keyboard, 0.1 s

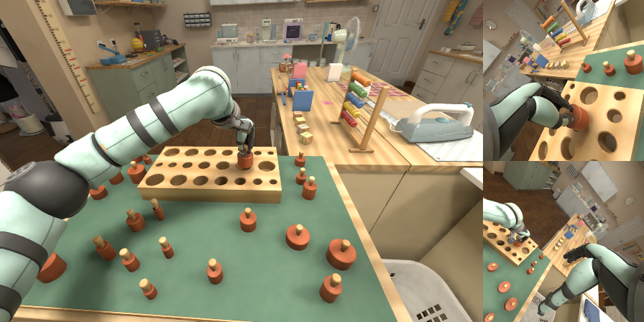R 138 -23 210, 0 100 0, 12 0 99, 81, tips 13 -10 103, 18 89 104, 3 90 105. L -2 287 433, 0 100 -1, -52 -1 -86, 3, tips 13 -31 105, 20 -47 106, 6 -47 105. Base. Head 7 20. Camera 411, -2 60 80, 100 4 0

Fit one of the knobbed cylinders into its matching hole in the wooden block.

L> a2 f4 w4 x3
